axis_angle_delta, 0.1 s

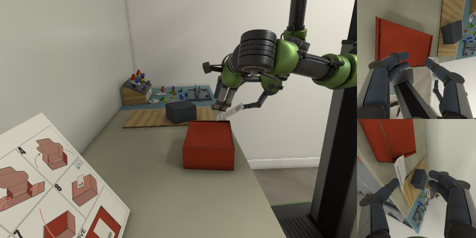R 381 -40 167, 86 -26 -44, 42 -13 90, 60, tips 0 -44 145, 12 33 147, -12 33 147. L 509 111 203, 22 -51 -83, -17 -86 48, 32, tips 0 26 145, 12 -24 147, -12 -24 147. Base. Camera 680 761 399, -7 -93 -35, -99 9 -6

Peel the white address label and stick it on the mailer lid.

right position: -0.2 0.1 -0.4; gripper: 5.6; thumb: 0.0 0.0 0.0; index: 0.0 -0.6 0.0; middle: 0.0 -0.5 0.0
left gripper: 2.2; thumb: 0.0 -0.5 0.0; index: 0.0 0.6 0.0; middle: 0.0 0.6 0.0
base: 0.0 0.0 0.0
